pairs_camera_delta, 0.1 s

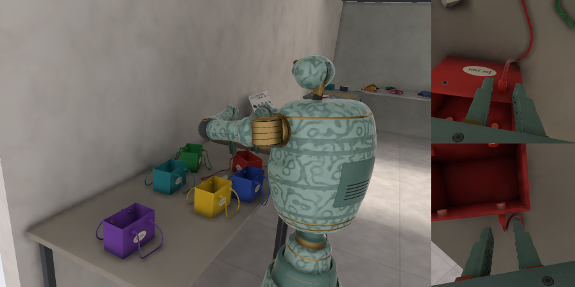R 212 36 1747, -19 96 22, -52 -29 81, 26. L 90 47 1690, 8 93 36, -35 -31 88, 26. Base. Camera 688, 6 -95 -31

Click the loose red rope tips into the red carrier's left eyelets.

R: position x=+14 y=-2 z=+11 rotation rx=+1.0 ry=-15.6 rz=-5.2 | L: position x=-9 y=-5 z=-8 rotation rx=-0.7 ry=+10.9 rz=+3.6
